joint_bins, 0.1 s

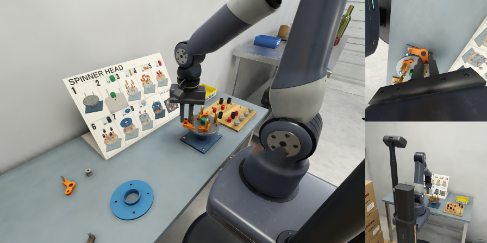R joints -2 16 116 1 49 -126, 363 12 939, 0 1 -100, 80 60 1, 15. Torso joints 492. Base. Camera 43 424 1314, 51 -62 -60, -76 -65 3

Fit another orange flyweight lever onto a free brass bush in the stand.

138 128 122 128 135 112 0 128 128 128 128
